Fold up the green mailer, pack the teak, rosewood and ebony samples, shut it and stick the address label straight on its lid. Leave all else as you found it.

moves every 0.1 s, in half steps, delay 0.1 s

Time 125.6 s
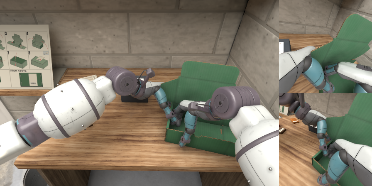C540 R531630353471594484490513599081t522506653i529609654m507605653e577584226 L531622372564567462466480408060t523497654i521389655m508445594e395593300

Rm495512505 Lt471504493
Rm495513504 L493520500499506498500m500501500
Ri503503500m494514504 L494510499486500497500t478507495
R502534503487496501500t497505501i503502500 L493504500479498492500t494501500i500503501m500501499
Rm494515504 L490498499477498486500t501497501i500506501m500501496
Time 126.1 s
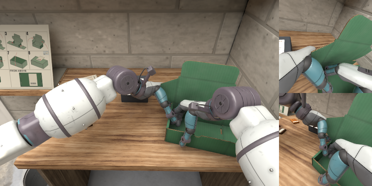C540 R531630354471595485490513599081t520506653i529610655m507604654e577584225 L531622371566562458469471409059t517497653i521390655m508445593e396594299

R501532502486496500500m493517503 L489496502475498480500t504495501i501507500
R501534502484496501500t499502500i503503500m494515503 L492494505474498478500t503491501i501510500m500500496
Rt502502500i501499500m498501501 L498498504480500484500i501512500m500500496
Rt503506500i501495500m499498500 L499502503490500492500t501504499i500496500m500500504
Rt502512500i501493500m499496499 Li500493499
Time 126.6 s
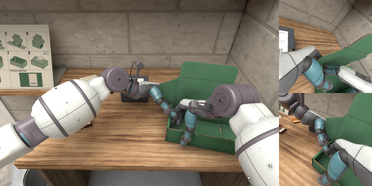C540 R532630354472594484489514598081t521505653i529608655m507604654e577584227 L529619371574545450467461414050t521490654i521393655m508446588e395595297

Rt501511500i501496500 Li500492499
Rt500507500i501500500m498499501
Rt500504501i500502500 Li500499500
R501530494t500503501i500503500m498499502
R500530493488498500500i500502500m498501502 Li500501500
